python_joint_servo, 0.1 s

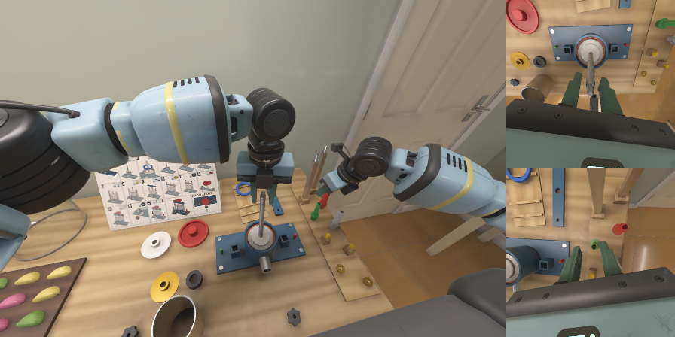R joints 81 67 -60 115 68 -77 31, 509 -331 938, 37 10 -93, 26 -97 0, 30. L joints 127 -3 -93 81 104 -89 69, 438 -96 1041, 0 0 -100, -26 -97 0, 29. Torso joints 438. Base. Head -12 40. Camera 179 -18 1360, 75 -16 -64, -21 -98 0
right.servo_j([1.422, 1.161, -1.043, 2.013, 1.190, -1.337, 0.534])
right.gripper.move(0.030)
left.servo_j([2.210, -0.050, -1.621, 1.420, 1.818, -1.549, 1.196])
left.gripper.move(0.029)
torso.move(0.438)
base.move(0.000, 0.000, 0.000)
head.move(-0.208, 0.697)

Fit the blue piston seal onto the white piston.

right.servo_j([1.386, 1.059, -1.070, 2.031, 1.047, -1.309, 0.646])
left.servo_j([2.247, -0.057, -1.579, 1.381, 1.848, -1.602, 1.175])
head.move(-0.210, 0.696)
